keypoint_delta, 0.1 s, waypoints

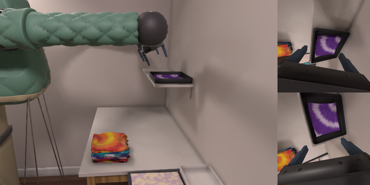R 118 138 1253, 42 88 24, 89 -45 9, 110. L 89 140 1457, 45 88 -17, 89 -44 8, 105. Base. Camera 1472, 1 27 96, 100 -2 0

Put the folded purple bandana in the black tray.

R427492464497499500499502500 L417492510503499501494501497 B500499500
